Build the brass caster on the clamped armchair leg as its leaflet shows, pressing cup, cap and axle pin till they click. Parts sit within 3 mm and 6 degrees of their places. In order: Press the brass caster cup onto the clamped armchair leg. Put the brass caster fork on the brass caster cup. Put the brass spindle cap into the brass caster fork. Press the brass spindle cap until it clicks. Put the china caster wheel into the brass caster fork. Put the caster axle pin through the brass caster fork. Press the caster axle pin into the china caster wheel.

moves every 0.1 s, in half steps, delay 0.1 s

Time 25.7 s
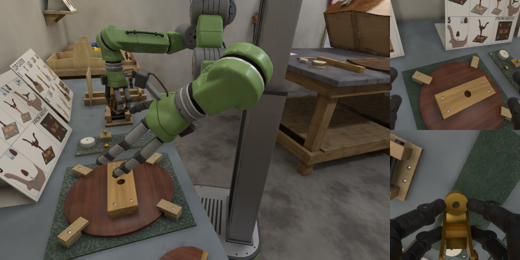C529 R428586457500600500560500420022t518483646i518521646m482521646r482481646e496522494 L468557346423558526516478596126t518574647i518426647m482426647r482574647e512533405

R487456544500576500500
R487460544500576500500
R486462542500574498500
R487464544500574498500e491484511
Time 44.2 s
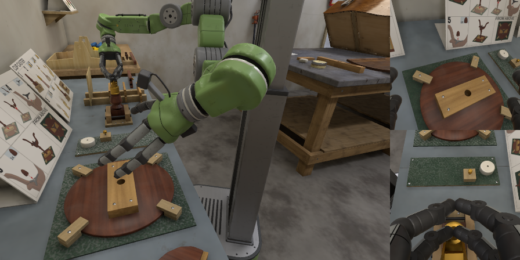C529 R414567491519577439405499468000t518494646i518507646m482505646r482490646e477507518 L469557345423558526516478596126t518574647i518426647m482426647r482574647e512533405

R504510504t500499500i500499499m500497499r500504499
R504496502t500485501i500513501m500513501r500490501e508504497
R502478486500502498500t500470501i500529501m500529501r500473501
R498464464498506500500t500468500i500532501m500534500r500468500
R499488438496516502500
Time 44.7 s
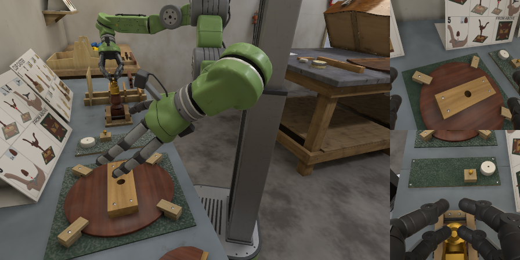C529 R414564489519577439405500470034t518474648i518524647m482522648r482477648e479507517 L467557346423558525516479596126t518574647i518426647m482426647r482574647e511533405

R497522420496526504500
R497546416494536505500
R493556420490544505500
R494560424486550503500
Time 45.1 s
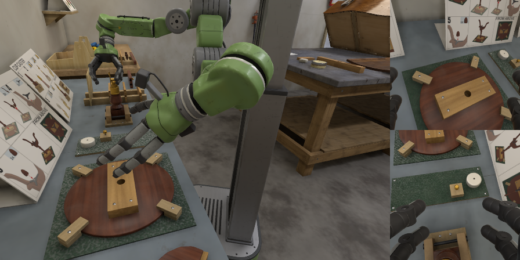C529 R412570471504575434400497491065t518459646i518540647m482540647r482459647e488515511 L468557346423558525516478596126t518574647i518426647m482426647r482574647e512533405

R494560426484552504500
R496562424483550506500
R496562426481548506500
R496564426480546504500
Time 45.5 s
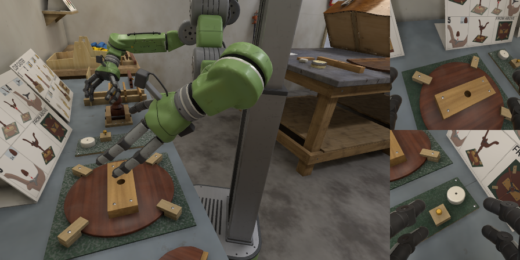C529 R410581456480569430403496524066t518459646i518541647m482541647r482459646e497523508 L468557346423558525516479596126t518574647i518426647m482426647r482574647e512533405

R495566430480540504500
R490560441485530506500
R489556451488522503500
R490542467492514503500
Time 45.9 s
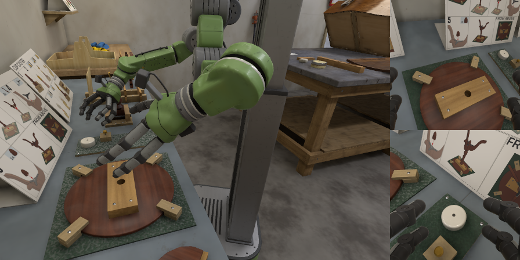C529 R407596439458558430414499552066t518459646i518541647m482541647r482459646e500530503 L468557346423558525516479596126t518574647i518426647m482426647r482574647e512533405

R492530481
R495514492
hold
hold
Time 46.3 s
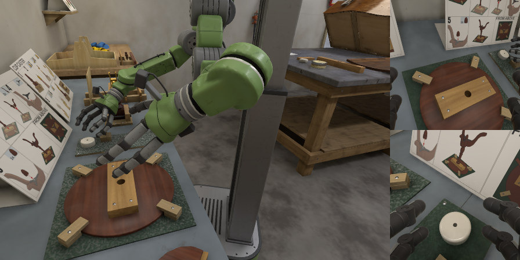C529 R405602435454556431417500555066t518459646i518541647m482541647r482459646e498531501 L468557346423558525516478596126t518574647i518426647m482426647r482574647e512533406

hold
R500508496
R495520490
R491528487
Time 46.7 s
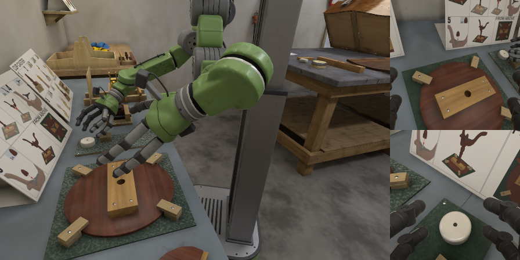C529 R405603435454556431417500555066t518459646i518541647m482541647r482459646e497531501 L468557346423558525516479596126t518574647i518426647m482426647r482574647e512533405

R493532487
R493530489
R495524492
R498510496
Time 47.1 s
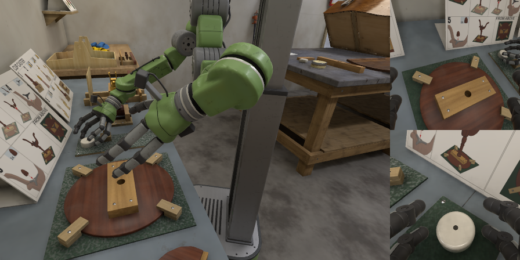C529 R403610431454556431417500555066t518459646i518541647m482541647r482459646e491531498 L468557346423558525516478596126t518574647i518426647m482426647r482574647e512533405

R502502500
hold
hold
Rt500503500i500497500m500497500r500503500
